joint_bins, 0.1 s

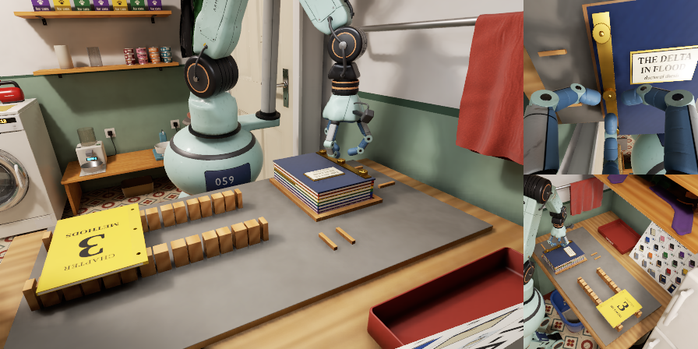R joints -34 15 124 -8 34 165, 305 217 97, 0 1 -100, -58 -81 -1, 31, tips 0 -23 133, 20 12 133, -21 12 132. Torso joints 256. Base. Camera 884 -243 363, -84 36 -40, 41 91 -4

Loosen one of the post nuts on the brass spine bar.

128 131 128 127 125 129 55 128 128 128 128 128 128 128 128 128 128 128 128 128
